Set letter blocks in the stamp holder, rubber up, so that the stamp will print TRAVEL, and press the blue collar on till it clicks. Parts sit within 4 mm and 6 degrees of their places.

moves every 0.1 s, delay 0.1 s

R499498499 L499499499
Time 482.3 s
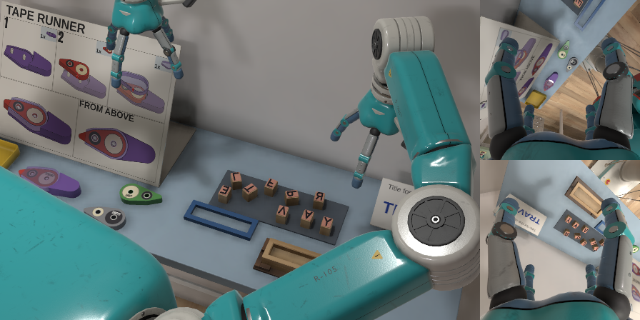C547 R555683419500600500415500553126t500427623i572500623m500572623r428500623e556643348 L460670462500600501584500446126t500573623i573500623m500427623r427500623e388628463

Ri502500499r498500499
Ri509500496r491500496
R500499499i512500494r488500494
Ri520500488r480500488 L500498499
hold
Ri512500491r488500491
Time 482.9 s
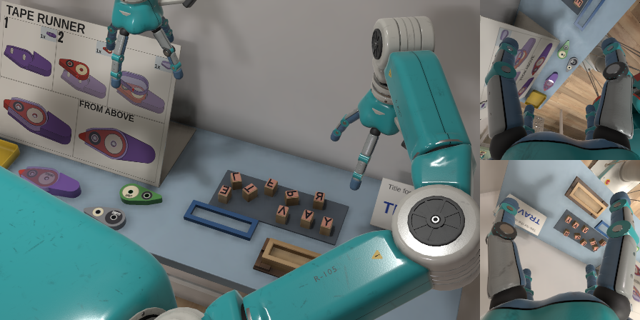C547 R555683419500600500415500553126t500427623i588500615m500572623r412500615e556643348 L460670462500600500584500446126t500573623i573500623m500427623r427500623e388628462

hold
hold
Ri502500498r498500498
B500500506
B500500520
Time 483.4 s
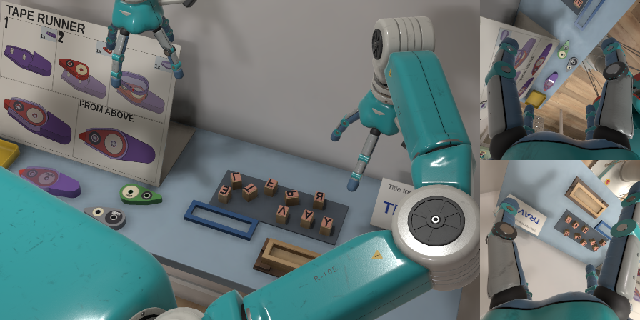C547 R555683419500600500415500553126t500427623i595500610m500572623r405500610e556643348 L460670462500600500584500446126t500573623i573500623m500427623r427500623e388628462

R498499500i502500498r498500498 L498499499 B500500538
B500501551
L498499501 B500503555
R500499501 B500505551
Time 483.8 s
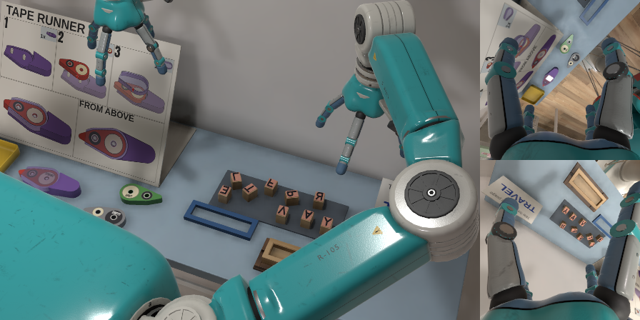C547 R549683431500600500410500545126t500427623i594500610m500572623r406500610e556643360 L450670465500600501589500455126t500573623i573500623m500427623r427500623e379628458

B500507539
R500498499 B500509520
L501498498
R501498497
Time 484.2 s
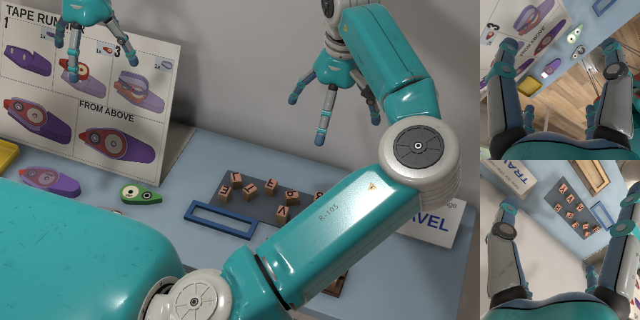C547 R541683445500600500406500534126t500427623i594500610m500572623r406500610e556643375 L438670467500600500594500465126t500573623i573500623m500427623r427500623e368628452

R500498497 L500498498
hold
hold
hold
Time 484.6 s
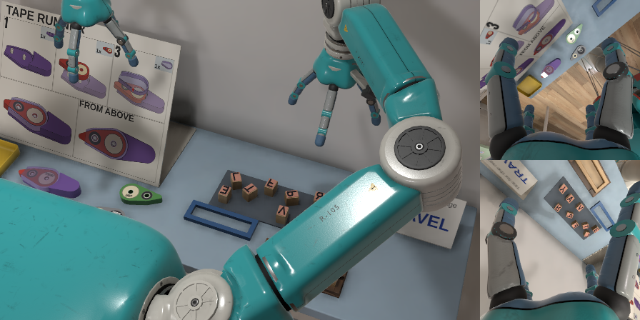C547 R541683444500600500406500534126t500427623i594500610m500572623r406500610e556643375 L438670467500600500594500465126t500573623i573500623m500427623r427500623e369628452

hold
R498504498t500506500i502500498m500494500r498500498 B500500500
R496510498t500512500m500488500
R494516498t500512500m500489500
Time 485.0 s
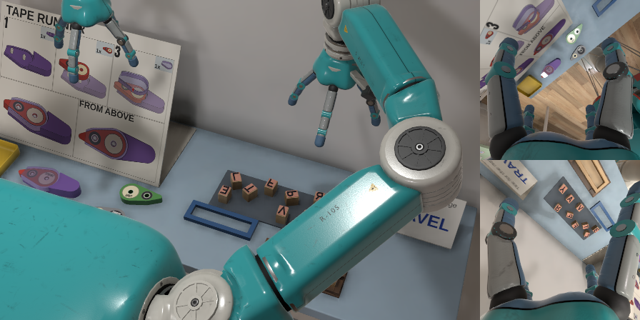C547 R540684444500600500406500534126t500429623i594500610m500571623r406500610e556643375 L438670467500600500594500465126t500573623i573500623m500427623r427500623e369628452

R492520497t500510499m500490499
R490526496499499500500t500507500m500490500
R489531496t500505500m500489500
R488534496t500505500m500488500
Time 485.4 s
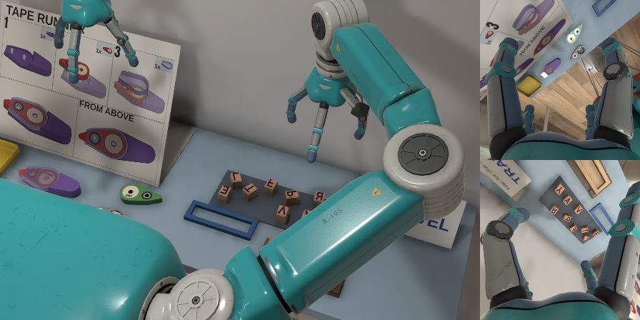C547 R537695443500600499406500533099t500443623i594500611m500555623r406500611e558648375 L438670467500600500594500465126t500573623i573500623m500427623r427500623e369628452

R487536496500499501500t500506500m500489500
R486536496499499501500t500507500m500489500
R486536496499499500500t500508500m500488500
R487536496t500508500m500488500
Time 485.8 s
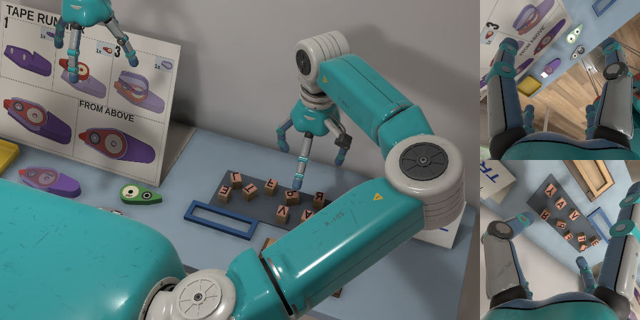C547 R532710442499600498405500532081t500449623i594500611m500544623r406500611e559652376 L438670467500600500594500465126t500573623i573500623m500427623r427500623e369628452

R487536496500499500500t500508500m500488500
R487535495t500509500m500487500
R488533496499499501500t500512500m500487500
R490529496t500512500m500494500e498511507
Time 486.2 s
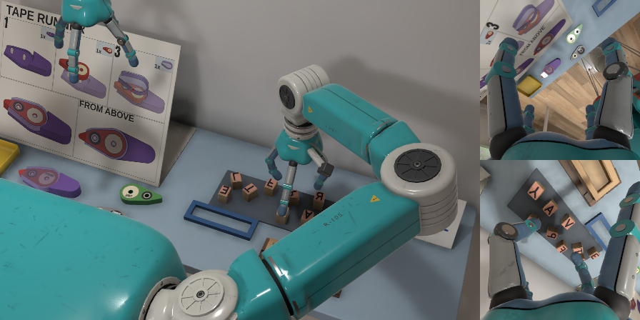C547 R526728440499600497405500531054t500461623i594500611m500529624r406500611e559661380 L438670467500600500594500465126t500573623i573500623m500427623r427500623e369628452

R492523497t500512500m500494500
R493517497t500512500
R494512498t500508497i501500499m500484494r499500499
R497506499t500503500i502500498m500498500r498500498
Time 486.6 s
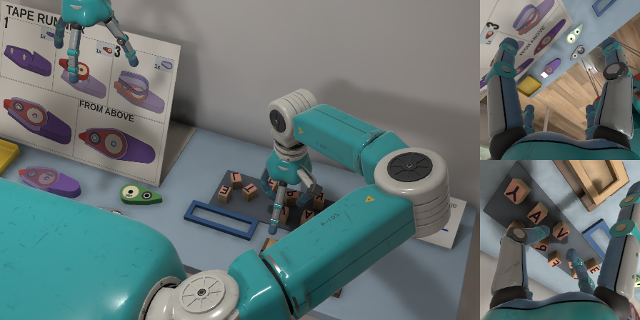C547 R522738439499600496405500531032t500476623i594500610m500522624r406500610e559664382 L438670467500600500594500465126t500573623i573500623m500427623r427500623e368628452

Rt500507498m500491496
Rt500515494i499500500m500483490r501500500
Rt500501500i503500498m500501500r497500498
Rt500496502m500510504r498500498
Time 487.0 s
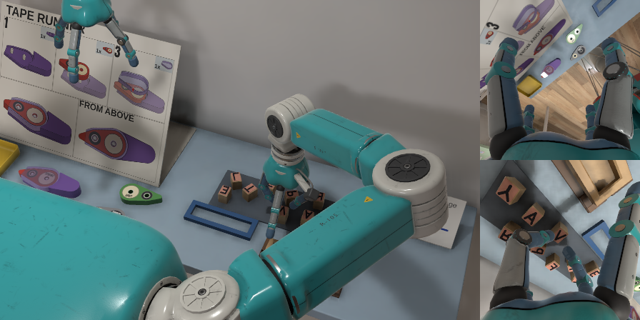C547 R522739439499600496405500530007t500487619i592500612m500507617r408500612e558664382 L438670467500600500594500465126t500573623i573500623m500427623r427500623e368628452

Ri506500495r495500496
R500497499t500496502i503500497r497500497
Ri503500498r497500497
R500497499r497500497
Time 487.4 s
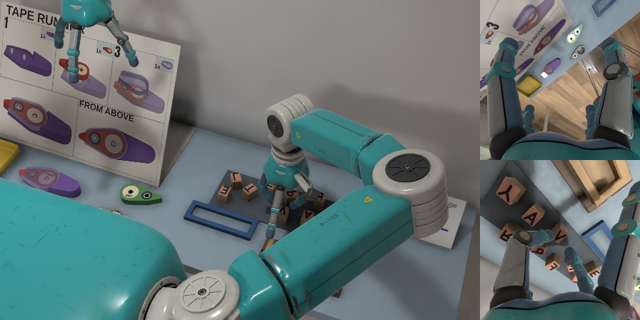C547 R522739439499600496405500531027t500480623i595500609m500520623r406500611e559664382 L438670467500600500594500465126t500573623i573500623m500427623r427500623e368628452

Rr498500498
Rr498500498
hold
R499502499r498500498
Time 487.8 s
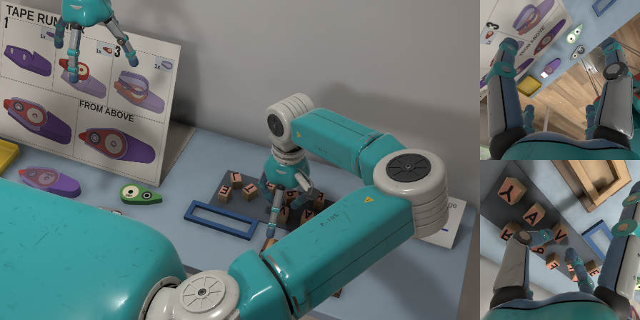C547 R522738439499600496405500531028t500479623i595500609m500521623r408500612e559664382 L438670467500600500594500465126t500573623i573500623m500427623r427500623e368628452

R499508500r496500496
R499513500499501500500
R500514500
R500512500
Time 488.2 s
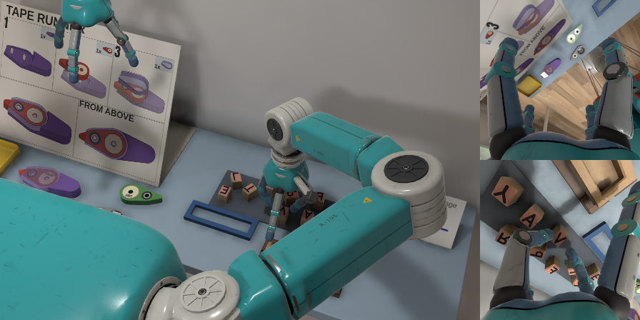C547 R522742439499600496405500531028t500479623i595500610m500521623r408500613e558666383 L438670467500600500594500465126t500573623i573500623m500427623r427500623e368628452

R500509499
R499505499
hold
hold
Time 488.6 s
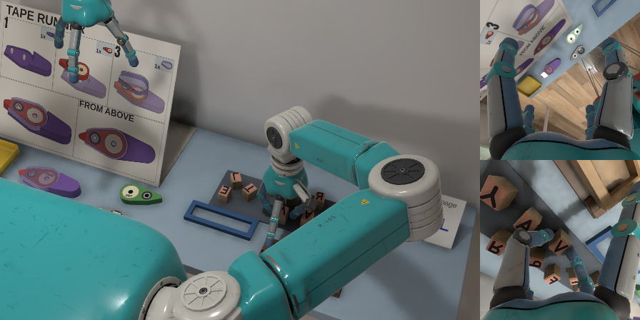C547 R522746439498600495405500531028t500479623i595500610m500521623r408500612e558669383 L438670467500600500594500465126t500573623i573500623m500427623r427500623e368628452

hold
Rt500505500i501500499m500495500
hold
Rt500505500m500495500
Rt500501499m500498499
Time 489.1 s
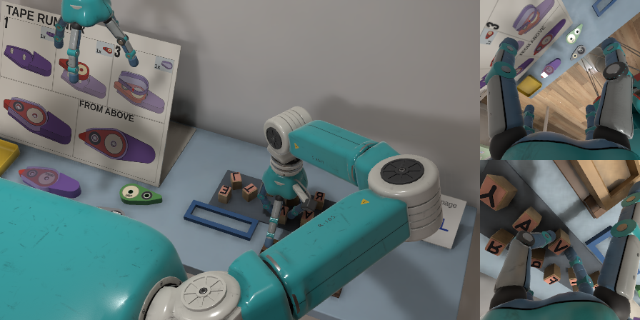C547 R522747439498600495405500531021t500483623i595500610m500517623r408500612e558669383 L438670467500600500594500465126t500573623i573500623m500427623r427500623e368628452

Rt500505498i500500499m500493497r497500497
Rt500506497i497500502m500491496r500500499
Ri496500503m500492497r502500501
R500498499i497500503r502500502
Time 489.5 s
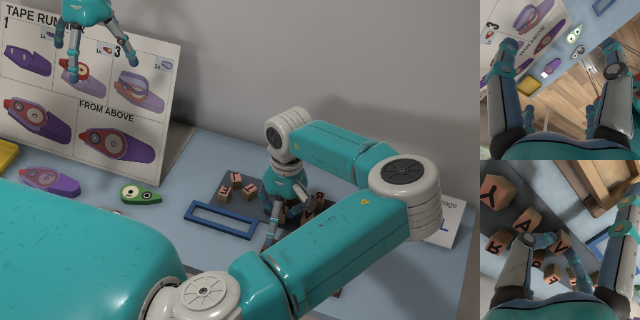C547 R522747439498600495405500531016t500485622i591500613m500515622r410500614e558669383 L438670467500600500594500465126t500573623i573500623m500427623r427500623e368628452

R500492498501496500500i499500501
R501484496501489500500
R502478492500476500500r501500500
R502476487499462500500
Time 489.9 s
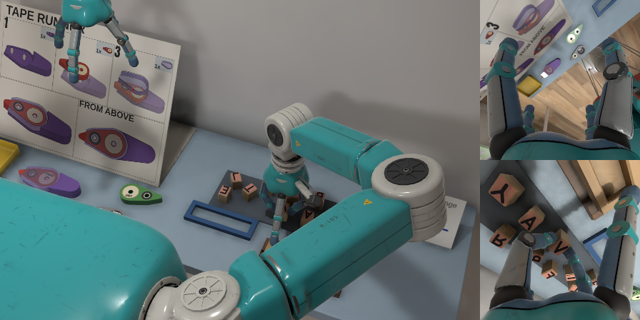C547 R522741438499600496401500513016t500485622i589500615m500515623r412500615e559666381 L438670467500600500594500465126t500573623i573500623m500427623r427500623e368628452

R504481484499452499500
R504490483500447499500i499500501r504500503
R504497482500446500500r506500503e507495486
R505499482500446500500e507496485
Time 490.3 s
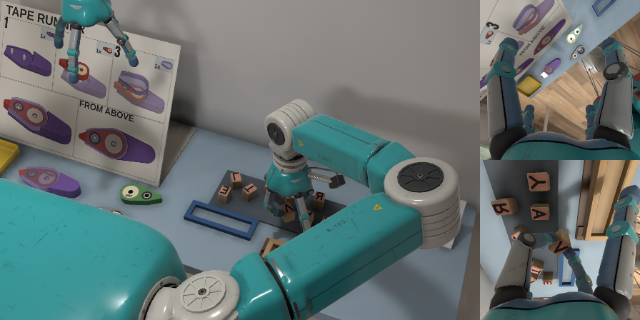C547 R524737432503600496414501450016t500485622i588500615m500515623r414500617e561663377 L438670467500600500594500465126t500573623i573500623m500427623r427500623e368628452

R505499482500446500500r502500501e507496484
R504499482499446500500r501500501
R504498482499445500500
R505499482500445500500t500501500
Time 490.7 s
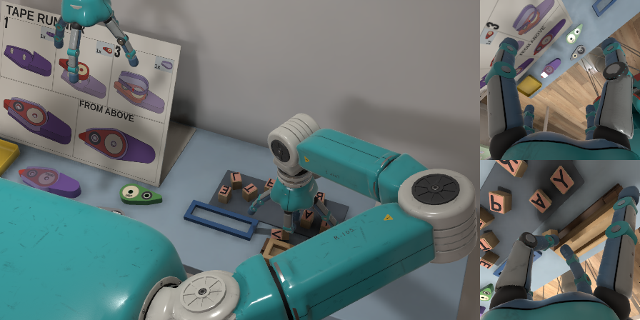C547 R526737424505600499477500403006t500489620i588500615m500509620r418500619e564661370 L438670467500600500594500465126t500573623i573500623m500427623r427500623e368628452

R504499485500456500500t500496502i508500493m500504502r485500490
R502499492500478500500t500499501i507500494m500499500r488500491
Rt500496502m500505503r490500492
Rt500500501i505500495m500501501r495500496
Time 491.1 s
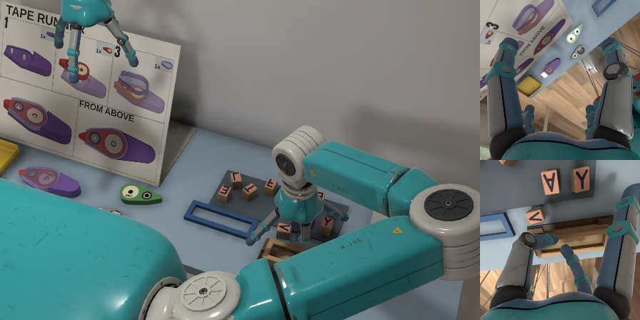C547 R528737420505600502528500404008t500488622i591500613m500509621r408500613e567661364 L438670467500600500594500465126t500573623i573500623m500427623r427500623e369628452

R500499499500500500500t500503499i502500498m500497499r498500498
R499499501500494500500t500502499i502500498m500498499
R497498504500487499500t500495500m500505500r497500497
R494498509501473498500t500488502i505500495m500513502r495500496
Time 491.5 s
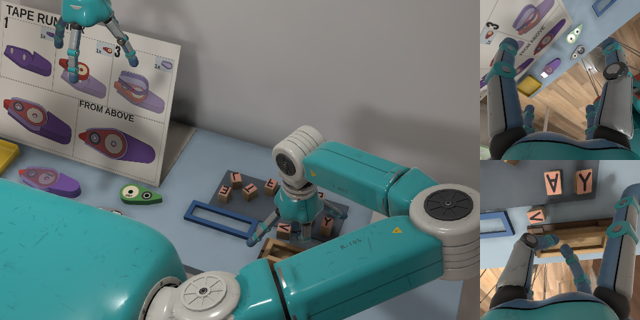C547 R527737421505600502537500407008t500488622i590500614m500510621r410500613e567662365 L438670467500600500594500465126t500573623i573500623m500427623r427500623e368628452

R492499513502459498500t500488502m500514502
R490500515502451498500
R491501516502450498500t500497500e495500512
R492506513502459499500i505500496e496503510
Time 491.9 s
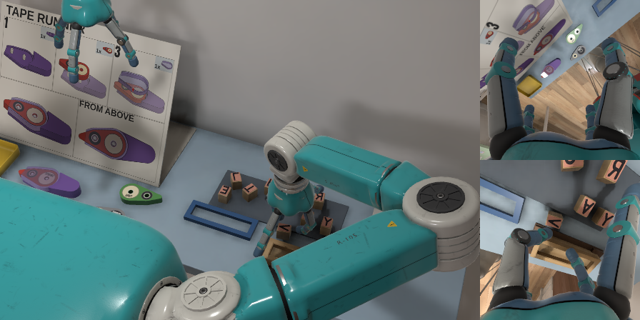C547 R524737426505600507582500443032t500477624i592500612m500522623r405500609e565663368 L438670467500600500594500465126t500573623i573500623m500427623r427500623e368628452

R495512508501472499500
R497512504501484499500i502500498
Ri502500498
Ri502500498
